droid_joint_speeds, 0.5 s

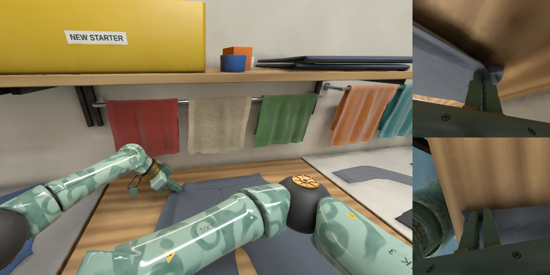R joints 103 -4 -92 110 -128 97 -11, 345 122 35, -4 18 -98, 99 10 -2, 8. L joints 96 18 -79 53 122 -70 -27, 729 57 31, 19 -58 -79, 95 30 0, 4. Torso joints 148. Base. Head -5 25. Camera 252 -8 460, 90 -8 -42, -9 -100 0

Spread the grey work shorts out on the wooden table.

[0.10, 0.26, 0.17, 0.18, 0.25, 0.11, -0.12, 0.96, 0.08, -0.11, 0.01, -0.07, 0.01, -0.05, 0.09, 0.99, 0.000, 0.000, 0.000, 0.000, 0.00, 0.00]
